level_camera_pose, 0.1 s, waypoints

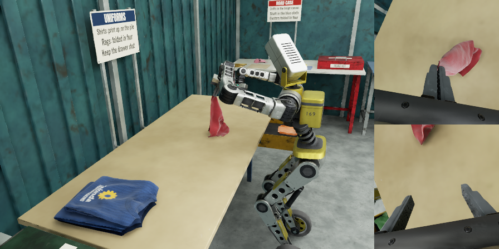R 317 651 2030, -22 90 -38, -81 5 58, 84. L 145 522 1780, -34 86 38, 92 39 -8, 2. Base. Camera 1620, -2 37 93, 100 5 0
R579663758478590462419505558084 L536630695466586538592539492002 B500500500

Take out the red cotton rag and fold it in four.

R578661756477588459417504555084 L536620692461581543586549484003
